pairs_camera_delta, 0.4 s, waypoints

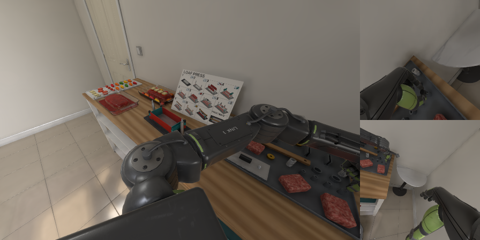R 338 269 -137, 0 80 60, 94 -20 26, 96, tips 15 -12 123, 21 106 124, 4 106 125, -13 107 122, -28 104 102. L 597 228 415, 0 79 61, -83 34 -44, 3, tips 15 -32 124, 17 -57 126, 7 -44 72, -10 -40 65, -21 -40 58. Base. Head 71 37. Camera 497, 0 -80 -60

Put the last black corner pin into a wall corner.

R: position x=+0 y=+0 z=+0 thumb thumb_x=+0 thumb_y=+0 thumb_z=+0 | L: position x=-3 y=-26 z=-18 grip=-3 thumb thumb_x=+1 thumb_y=-17 thumb_z=-5 index index_x=+3 index_y=+17 index_z=-8 middle middle_x=+0 middle_y=+0 middle_z=-4 ring ring_x=+0 ring_y=+0 ring_z=-5 little little_x=+0 little_y=+0 little_z=-3 | base forward=+0 left=+0 turn_left=+0.0
